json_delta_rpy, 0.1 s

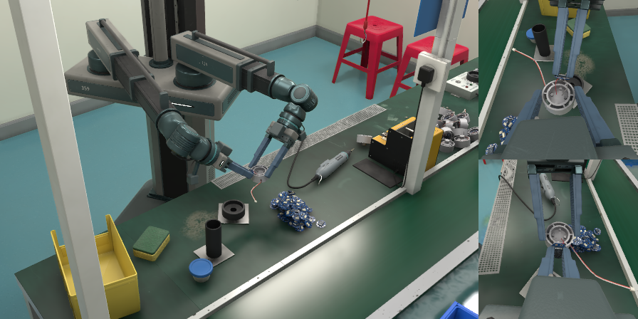R 454 489 147, -54 53 -66, 67 74 5, 12. L 419 521 143, 67 -32 -67, -44 -90 0, 51. Camera 1635 856 1027, -79 -26 -56, -32 95 1

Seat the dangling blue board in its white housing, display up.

{"right": {"position": {"x": -1.6, "y": 1.5, "z": -7.0}, "rotation": {"roll": -2.0, "pitch": -1.4, "yaw": 0.1}, "grip": 0.00}, "left": {"position": {"x": 0.2, "y": -0.4, "z": -7.8}, "rotation": {"roll": 2.1, "pitch": 2.1, "yaw": 0.2}, "grip": 0.51}}
